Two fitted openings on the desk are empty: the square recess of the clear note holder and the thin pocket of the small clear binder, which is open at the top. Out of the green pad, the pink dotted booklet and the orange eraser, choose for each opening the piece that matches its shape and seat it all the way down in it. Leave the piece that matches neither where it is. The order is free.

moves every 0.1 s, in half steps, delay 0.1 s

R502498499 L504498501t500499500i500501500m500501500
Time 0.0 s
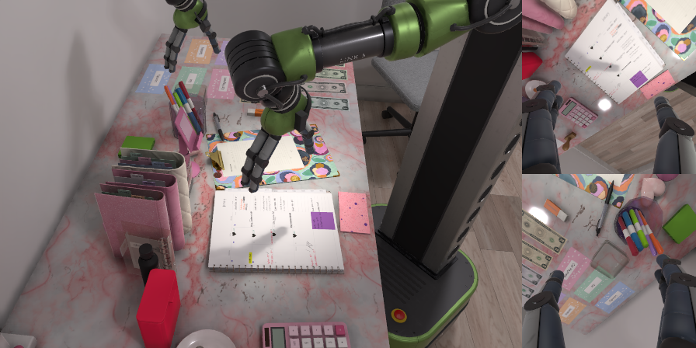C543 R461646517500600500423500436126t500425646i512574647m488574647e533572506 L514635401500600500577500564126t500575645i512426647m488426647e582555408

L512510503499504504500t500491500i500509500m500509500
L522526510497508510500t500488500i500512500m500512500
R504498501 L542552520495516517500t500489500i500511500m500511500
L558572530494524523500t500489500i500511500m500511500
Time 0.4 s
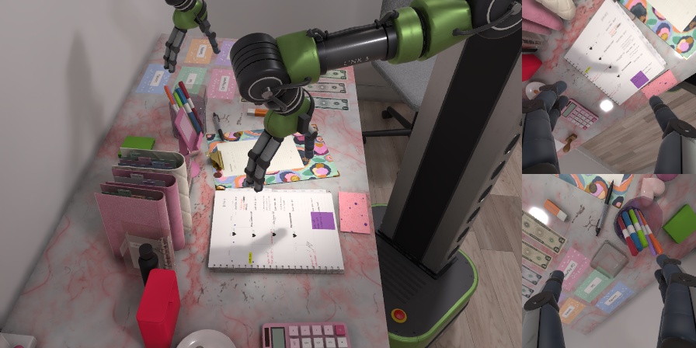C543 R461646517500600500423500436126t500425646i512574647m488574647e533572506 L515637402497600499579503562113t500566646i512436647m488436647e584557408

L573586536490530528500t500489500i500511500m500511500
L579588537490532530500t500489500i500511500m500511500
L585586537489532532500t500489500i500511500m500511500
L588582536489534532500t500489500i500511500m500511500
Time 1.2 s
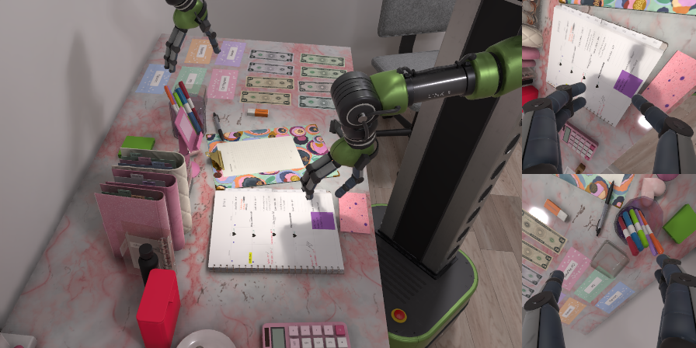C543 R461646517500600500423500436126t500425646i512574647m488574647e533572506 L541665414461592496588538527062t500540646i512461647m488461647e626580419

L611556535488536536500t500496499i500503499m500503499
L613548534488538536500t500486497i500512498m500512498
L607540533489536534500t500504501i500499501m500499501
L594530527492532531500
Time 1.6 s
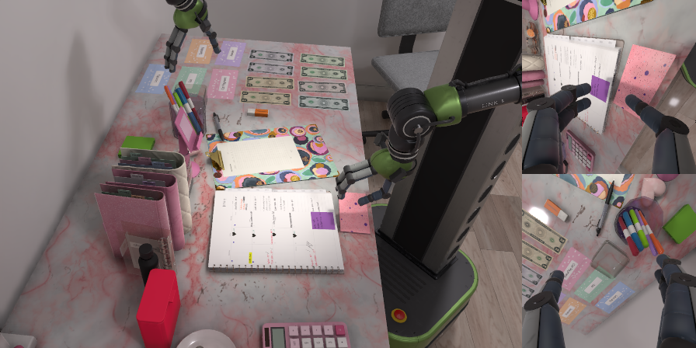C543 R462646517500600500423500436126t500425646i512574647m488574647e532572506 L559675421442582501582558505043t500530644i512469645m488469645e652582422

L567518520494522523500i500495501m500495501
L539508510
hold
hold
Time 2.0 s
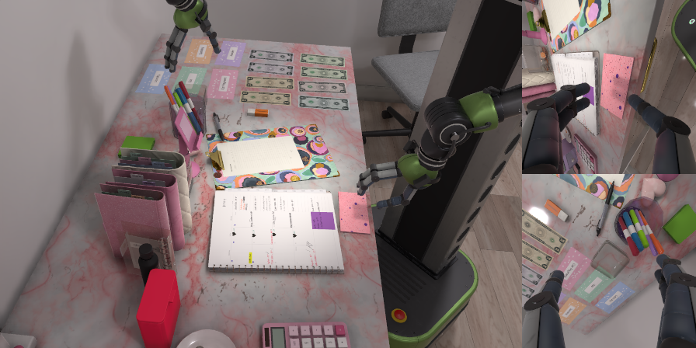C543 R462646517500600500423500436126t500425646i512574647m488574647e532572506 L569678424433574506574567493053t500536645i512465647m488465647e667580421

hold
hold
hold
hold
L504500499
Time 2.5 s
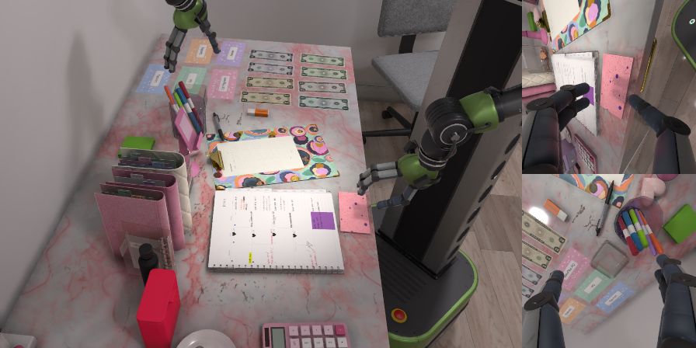C543 R461646517500600500423500436126t500425646i512574647m488574647e532572506 L569678424433574506574567493054t500536645i512465647m488465647e668580421

hold
hold
hold
L500516500501500498500t500501500i500499500m500499500
L498532499501500496500
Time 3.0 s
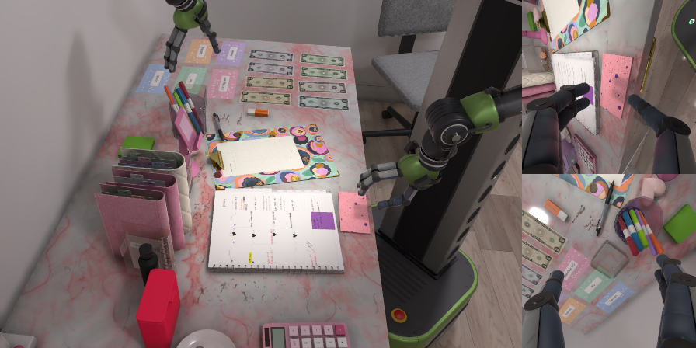C543 R461646517500600500423500436126t500425646i512574647m488574647e532572506 L570678424433574506574567493054t500536645i512465647m488465647e668580421

L496548499
L498554499
L500556500
L502554501
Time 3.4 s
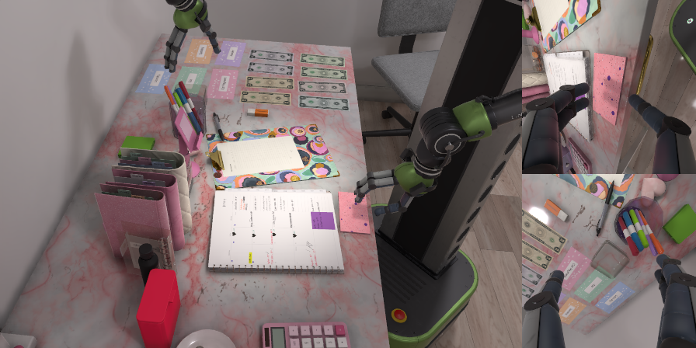C543 R461646517500600500423500436126t500425646i512574647m488574647e532572506 L569684424434575506575566494055t500537645i512464646m488464646e663581421

L502542501498500499500
L502530501
L502516499
L504508499
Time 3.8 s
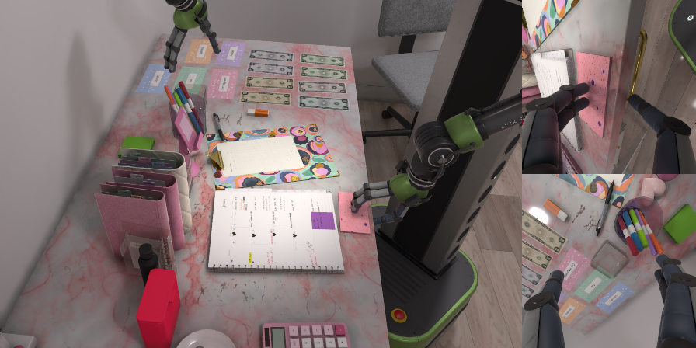C543 R461646517500600500423500436126t500425646i512574647m488574647e532572506 L569693424434575506575566493055t500537645i512464646m488464646e657582421

L511504499502500507500t500496500i500504500m500504500
L517504498503500513500t500494499i500506499m500506499
L526502496503500513500
L532502496t500496499i500506499
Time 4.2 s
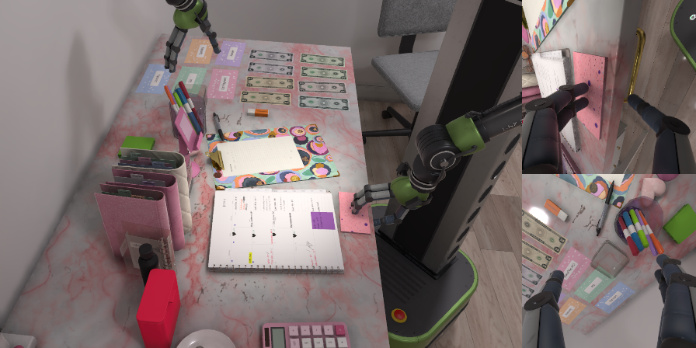C543 R461646517500600500423500436126t500425646i512574647m488574647e532572506 L569694424432573506573568494053t500534645i512464646m488464646e657582422

L534500497t500503501i500502501m500502501
L532500498
L534502497
L530500497t500499500i500501500m500501500
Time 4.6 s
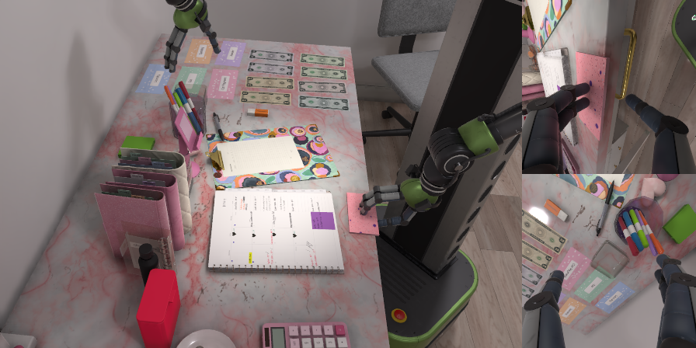C543 R461646517500600500423500436126t500425646i512574647m488574647e532572506 L574694423429570507570571494052t500533645i512465647m488465647e662581422

L521500497499502502500t500493499i500505499m500505499
L511498499499502504500
L502496501i500505499m500505499
L498496499501500504500t500496499i500506499m500506499
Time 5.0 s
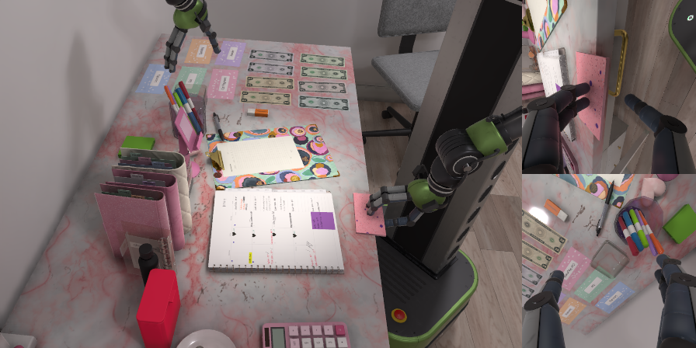C543 R461646517500600500423500436126t500425646i512574647m488574647e532572506 L577694423429570507569572493046t500529645i512466647m488466647e665580422

L498496501500500506500t500497500
L496496499500500506500t500497500i500505500m500505500
L498494501500500506500t500497500i500504500m500504500
L496494501500500506500t500497500i500504500m500504500
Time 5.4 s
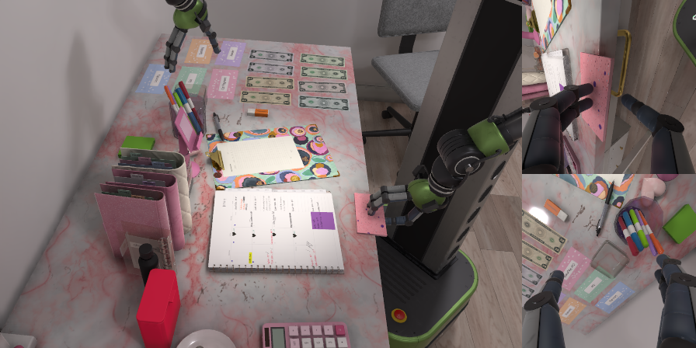C543 R461646517500600500423500436126t500425646i512574647m488574647e532572506 L576693423427568507567574493038t500526644i512471646m488470646e666580422

L496494501500500506500t500497500i500504500m500504500
L496494501500500506500t500496500i500504500m500504500
L496494499500500506500t500495499i500505499m500505499
L498494499500500506500t500497501i500505501m500505501
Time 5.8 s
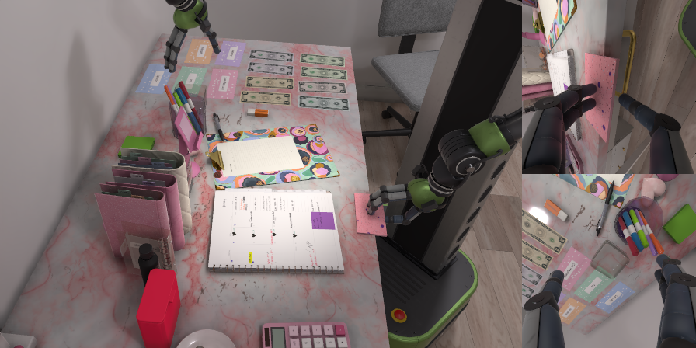C543 R461646517500600500423500436126t500425646i512574647m488574647e532572506 L575692423424565507565576493030t500522644i512475646m488475646e666580422

L498492501500500506500t500498501i500510501m500510501
L498492501500500506500t500498501
Lt500496501i500505500m500505500
L500498500t500497499i500503499m500503499
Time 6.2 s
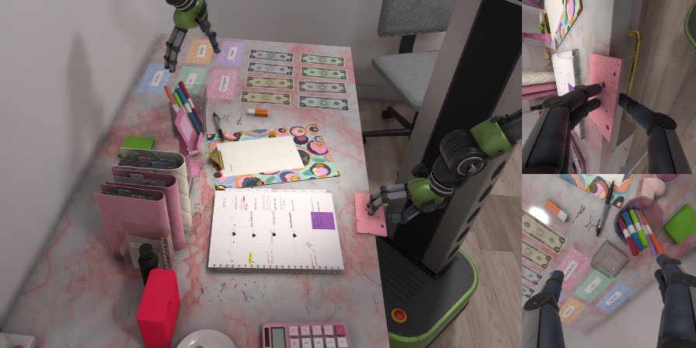C543 R461646517500600500423500436126t500425646i512574647m488574647e532572506 L574691423422562508562578494019t500519645i512483647m488483647e667580422

Lt500496498i500503498m500503498
Lt500495498i500506498m500506498
Li500505499m500505499
R502496499t500504500i500496500m500496500
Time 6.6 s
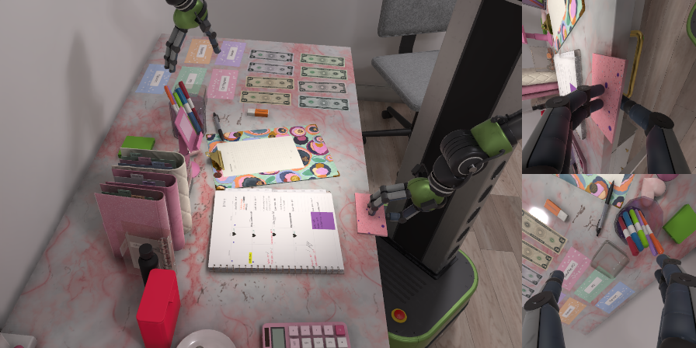C543 R461646517500600500423500436126t500425646i512574647m488574647e532572506 L574691423422562508561579494010t500514644i512486646m488486646e667580422

R505494489498496501500t500512500i500488500m500488500 L502498499t500497499i500504499m500504499
R506492477498490501500 L502494501t500496499i500505499m500505499
R510488455493478502500t500511499i500490499m500490499 L502488501t500495498i500506498m500506498
R511482435491468502500t500511499i500490499m500490499 L502482501t500494498i500506498m500506498
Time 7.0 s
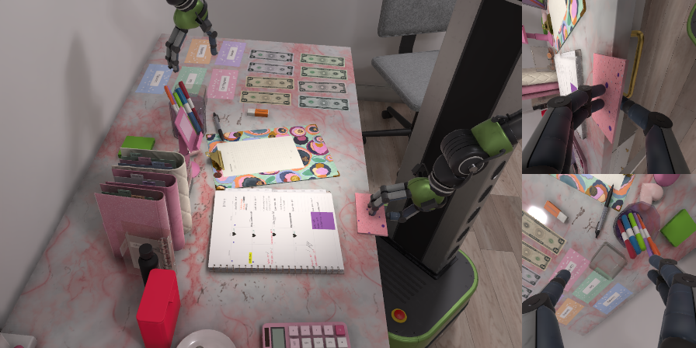C543 R462645515500600499425499433109t500436646i512562647m488562647e533572506 L574690423421561508561579494008t500513644i512487646m488487646e667580422

R513478419489462503500t500503500i500500499m500500499 L502478499t500494498i500507498m500507498
R515478411487458503500t500505501i500496501m500496501 L502474499t500494498m500506498
R516476409487456503500t500504500i500496500m500496500 L502470499t500493498i500507498m500507498
R516476407487456503500t500504500i500495500m500495500 L502466501
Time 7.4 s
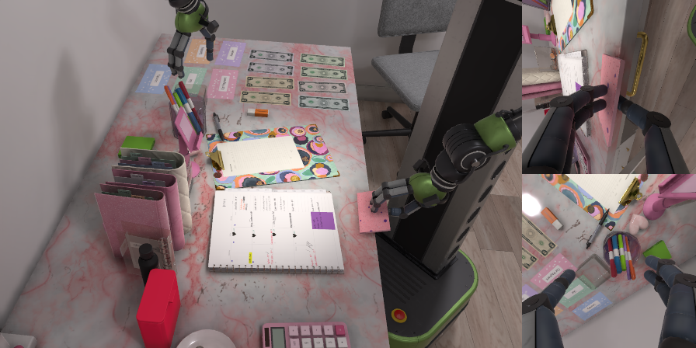C543 R464642501499600492442493419097t500443646i512557647m488557647e538574502 L574686423422562508561579494003t500510643i512490646m488490646e670579422

R514476409487456503500t500507500i500494500m500494500 L502464501
R514478409487456501500t500501500i500498500m500498500 L502464501i500507497m500507497
R514478409489456501500t500504500i500496500m500496500 L502452501
R514478409489456501500t500499500i500499500m500499500 L500436500
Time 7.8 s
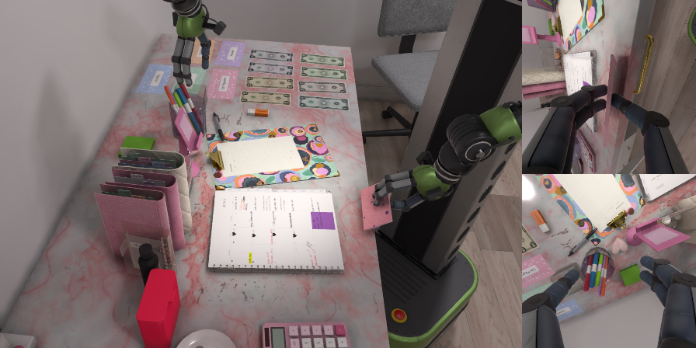C543 R466638485501599485465487407086t500449646i512552647m488552647e543576498 L574680423422562508561579494001t500509643i512491646m488491646e674578422

R514476409489454501500i500501500m500501500 L498424499
R516476409489454501500t500498500i500501500m500501500 L489422495495502503500
R514476409491454502500 L471434484484506504500
R514476409491456502500 L451448475474512505500
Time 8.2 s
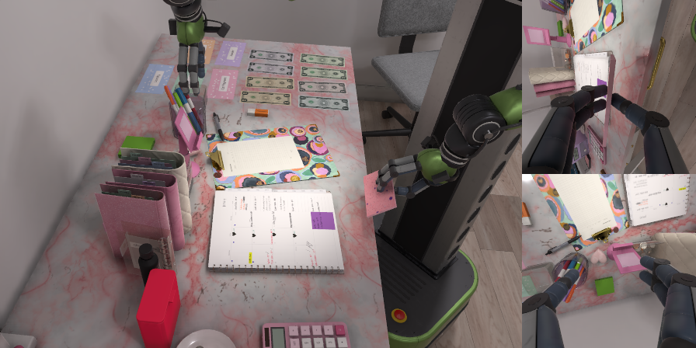C543 R468635471505598481488482402086t500448646i512551647m488551647e544576495 L574670423422562507561579493001t500509643i512491646m488491646e680576423

R512476408491456502500 L433462466467516508500
R512478408491454502500 L424468459463518509500
R514478409492454500500 L422472459461518508500
R516478409494454500500 L422472457459518508500
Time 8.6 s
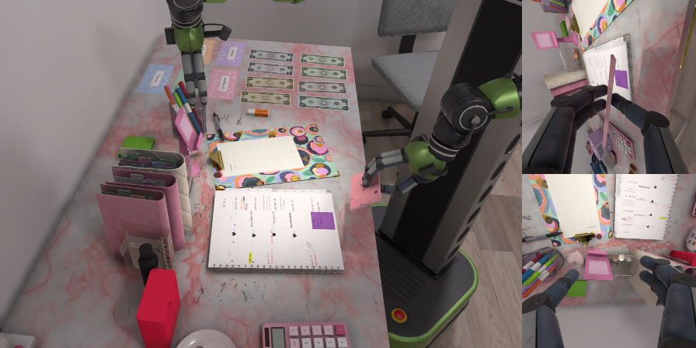C543 R470631455510597479514477404087t500448646i512551647m488551647e544575490 L564662418420560504557578475001t500509643i512491646m488491646e676578422

R516476409493456502500 L424470459459518508500
R516476409493454502500 L422470457458516510500
R514476409493454502500 L422470459458516510500
R512476408495454503500 L422472459458518510500
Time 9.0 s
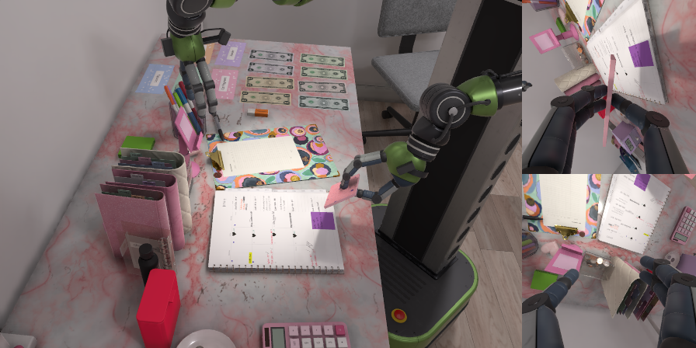C543 R473627437515596479543474414087t500448646i512551647m488551647e543574484 L548657409417556498548570448001t500509643i512491646m488491646e667580422

R514476409495456503500 L422472459459518508500
R514476409495456503500 L422472457459518508500
R514476409495454503500 L422470457459516508500
R514476409497454503500 L424470457459518508500
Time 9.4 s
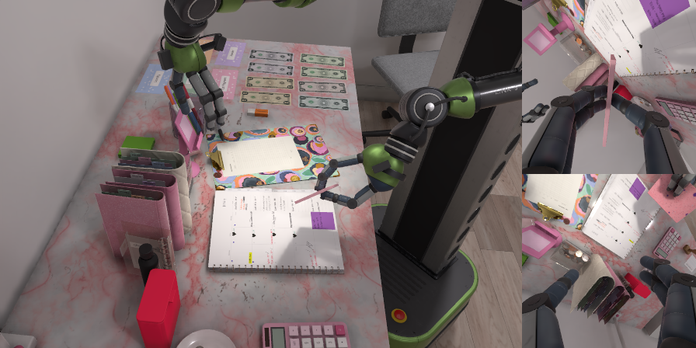C543 R475623421520596481565473429087t500448646i512551647m488551647e541571477 L534652401414551494538557427001t500509643i512491646m488491646e657582422

R514476407497454503500 L424470459459518508500
R516476407497454503500 L424470459459518508500
R514476407497454505500 L422472459458518510500
R514476409497456505500 L422472457458518510500
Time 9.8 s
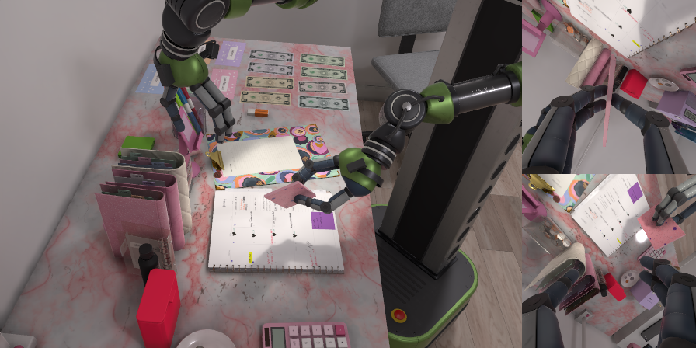C543 R477620405523596486582473450087t500448646i512551647m488551647e539566468 L521647394411545492527538412001t500509643i512491646m488491646e647582422

R516476409498456506500 L422472457461518508500
R516476409498456506500 L424470457461518508500
R515476411498456506500 L426472458461516508500
R514478417498458506500 L433474464463516507500
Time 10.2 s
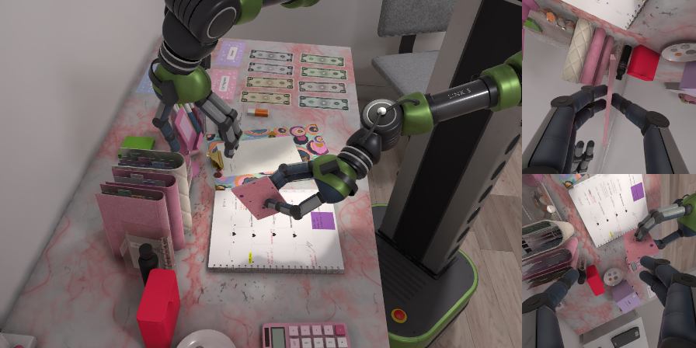C543 R480616390523597491593476474087t500448646i512551647m488551647e538560459 L507642386408539492516517403001t500509643i512491646m488491646e635582420

R511482435497468505500 L448478472471512507500
R510486455497478503500 L463484482480508505500
R506492477497488503500 L482490491489504503500
R504494493
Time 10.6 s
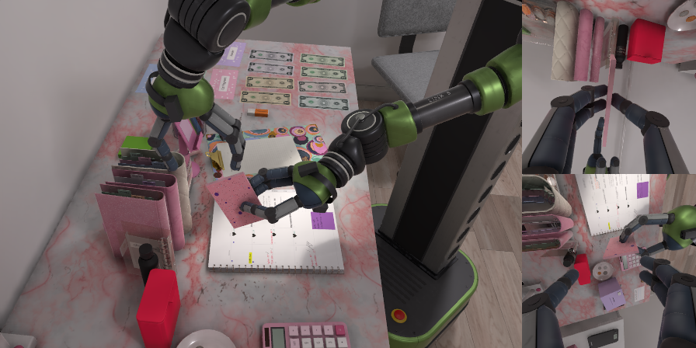C543 R481614379522597494597478491087t500448646i512551647m488551647e537554451 L498639381407535493509502400001t500509643i512491646m488491646e625580418

hold
R501498502500500500500 L502498501
R501498502
hold
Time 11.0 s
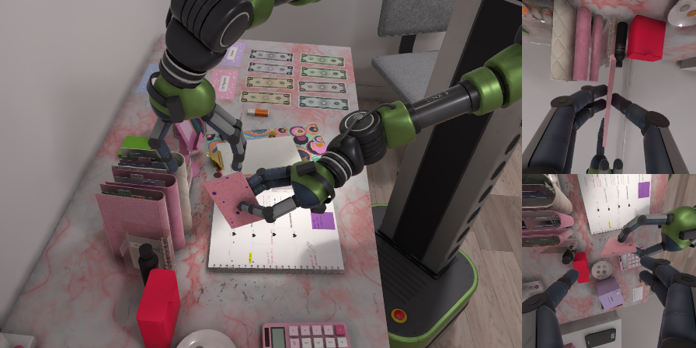C543 R481613378521598495597478493087t500448646i512551647m488551647e537553451 L498639381406534492508500400001t500509643i512491646m488491646e624579417

hold
hold
R503498503 L501496502
R503496505
hold
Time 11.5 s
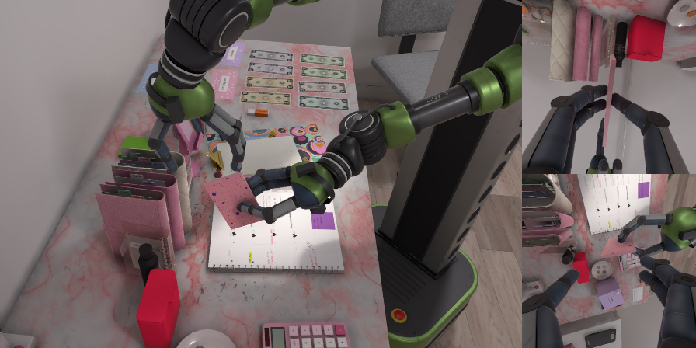C543 R481613378521598495597478493087t500448646i512551647m488551647e537553451 L497639381406534492508500400001t500509643i512491646m488491646e624579417

R503496503
hold
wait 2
Lt500496499i500508497m500508497
L502496501
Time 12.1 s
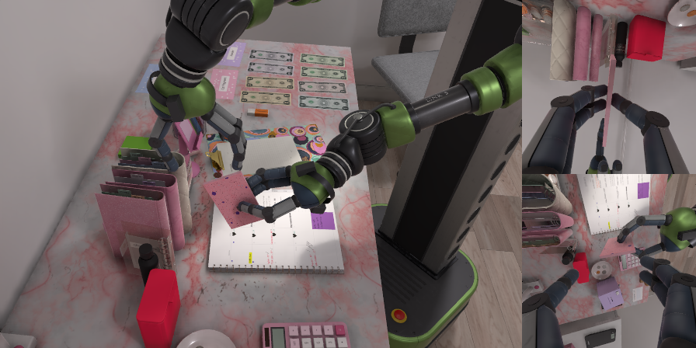C543 R482613378521598495597478493087t500448646i512551647m488551647e537554451 L497639381406534492508500400001t500509643i512491646m488491646e624579417

Re497504497 Le502510501
Re497512497 Le506518502
Re497520497 Le508526502
R501496502e497522497 Le510530501
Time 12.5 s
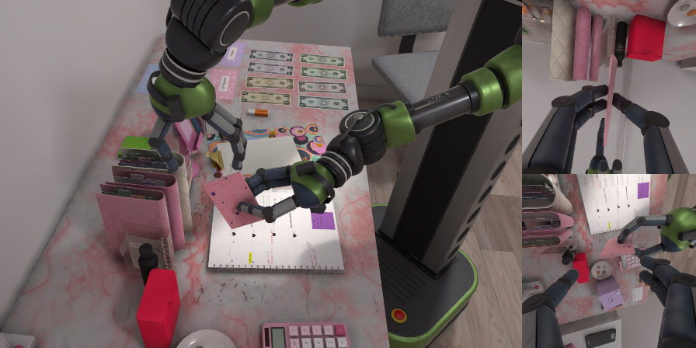C543 R482613378521598495597478493087t500448646i512551647m488551647e537555451 L497639381406534492508500400001t500509644i512492646m488492646e625581417

Re497526495 Le512534501
Re495530495 L501496502e512540501
Re495532495 Le514544502
R502496501e496536493 Le514548502
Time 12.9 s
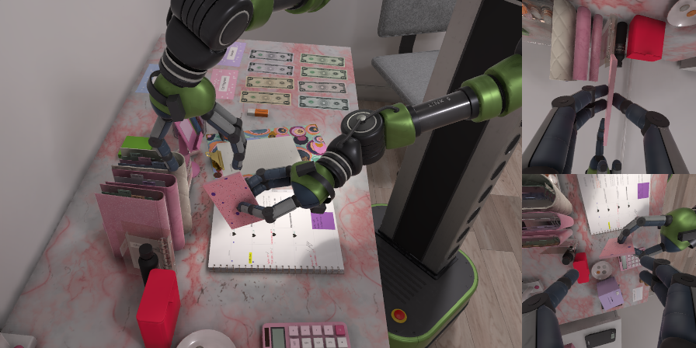C543 R481613378521598495597478493087t500448646i512551647m488551647e537560451 L497638381406534492508500400001t500509644i512492646m488492646e627586418

Re494538492 Le514550502
Re494540492 L502498501e512554501
Re494540492 Le510554501
Re492540490 Le510554501
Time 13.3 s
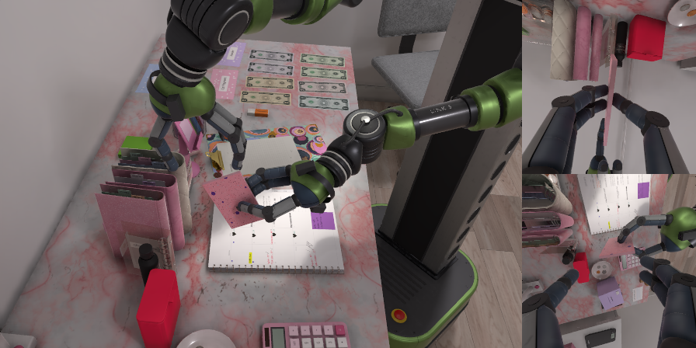C543 R481613378521598495597478493087t500448646i512551647m488551647e536567450 L497638381406534493508500400001t500509644i512492646m488492646e630595418

Re492538490 Le508554502
Re492538490 Le506554502
Re490538489 Le504554501
Re490536489 Le504554501
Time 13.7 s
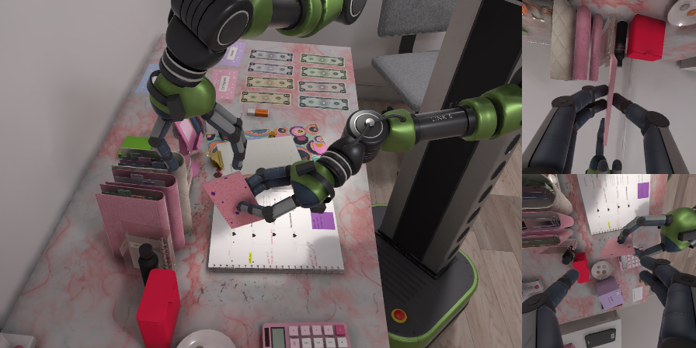C543 R482613378521598495597478493087t500448646i512551647m488551647e536574449 L497638381406534493508500400001t500509644i512492646m488492646e632604419

Re491536487 Le502554501
Re491536487 Le500554500
Re491536487 Le498554499
Re489534487 Le498554499
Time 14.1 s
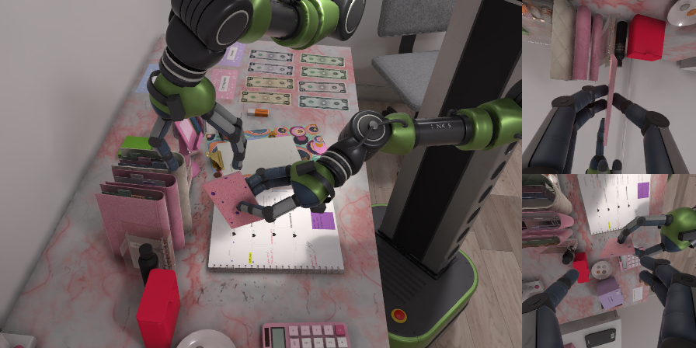C543 R482613378521598495597478493087t500448646i512551647m488551647e534581447 L497638381406534492508500400001t500509644i512492646m488492646e633614419

R501500502e491532487 Le496552499
Re490528489 L501500502e496546499
Re492522490 Le494538498
Re494516492 Le494530498
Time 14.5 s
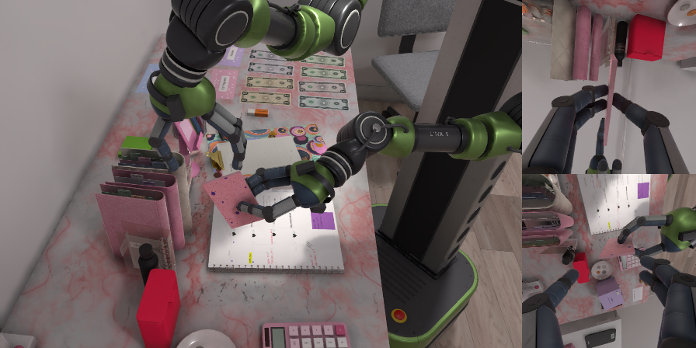C543 R481613378521598495597478493087t500448646i512551647m488551647e533587446 L497638381406534493508500400001t500509644i512492646m488492646e633623419

Re494514492 Le494524498
L502500501
Re495508495 Le496516499
hold
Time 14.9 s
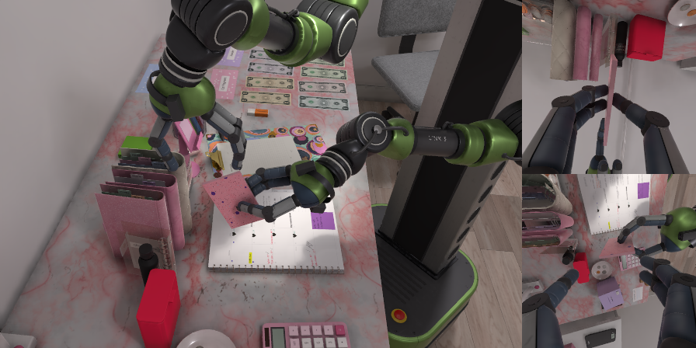C543 R481613378521598495597478493087t500448646i512551647m488551647e532590444 L497638381406534493508500400001t500509644i512492646m488492646e633627419

hold
hold
hold
R508508502
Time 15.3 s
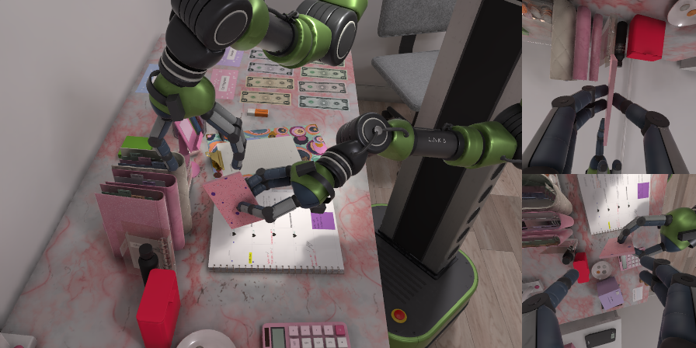C543 R481613378521598495597478493087t500448646i512551647m488551647e532591444 L497638381406534493508500400001t500509644i512492646m488492646e633629419

R512518501501500498500t500503500i500497500m500497500
R523532500501500496500t500499500i500499500m500499500
R529542499502500494500t500503500i500497500m500497500
R531548500t500501500i500499500m500499500
